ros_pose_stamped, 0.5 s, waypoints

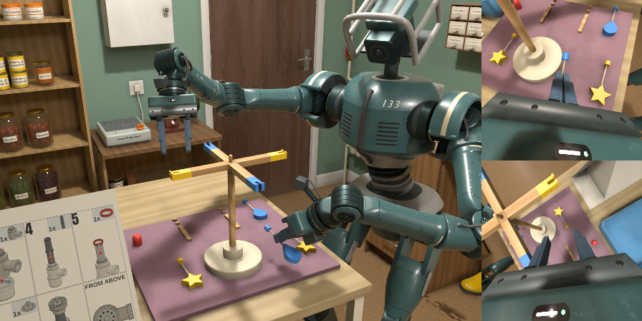R 649 -180 284, 29 42 -86, 80 -59 -2, 46. L 519 33 81, 11 -75 -65, -97 6 -23, 2. Base. Camera 1216 650 639, -63 -68 -36, -73 69 -1
right_pose: {position: {x: 0.6492, y: -0.1801, z: 0.2844}, orientation: {x: -0.861, y: -0.432, z: -0.235, w: 0.129}}
right_gripper: {position: 0.0458}
left_pose: {position: {x: 0.5186, y: 0.0325, z: 0.0815}, orientation: {x: 0.585, y: -0.695, z: 0.354, w: 0.221}}
left_gripper: {position: 0.0017}
base: {forward: 0.0000, left: 0.0000, turn_left: 0.000}

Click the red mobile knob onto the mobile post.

right_pose: {position: {x: 0.7000, y: -0.2704, z: 0.1211}, orientation: {x: -0.941, y: -0.161, z: -0.291, w: 0.056}}
left_pose: {position: {x: 0.5160, y: 0.0332, z: 0.1323}, orientation: {x: 0.626, y: -0.516, z: 0.554, w: 0.186}}
left_gripper: {position: 0.0000}
